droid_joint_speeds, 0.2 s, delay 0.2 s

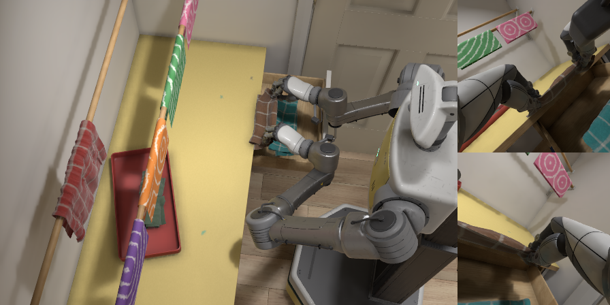R joints -20 37 -23 121 -49 -44 80, 481 -355 803, 60 -15 -78, 76 -19 62, 0, tips 17 39 136, 27 53 135, 6 57 137, -11 51 131. L joints 55 6 -108 101 -27 -97 110, 458 -183 806, 60 -19 -78, -74 24 -63, 0, tips 17 -42 136, 27 -54 136, 7 -56 137, -12 -51 131. Torso joints 700. Base. Camera 344 764 2441, 13 -46 -88, -96 -27 0

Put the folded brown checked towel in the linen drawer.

[-0.12, 0.18, 0.12, 0.08, 0.18, 0.08, 0.00, 1.00, 0.000, 0.000, 0.000, 0.000, 0.000, 0.000, 0.000, 0.000, 0.000, 0.000, 0.000, 0.000, -0.03, -0.18, 0.08, -0.06, 0.12, -0.07, -0.11, 1.00, 0.000, 0.000, 0.000, 0.000, 0.000, 0.000, 0.000, 0.000, 0.000, 0.000, 0.000, 0.000, 0.000, 0.000, 0.000, 0.00]
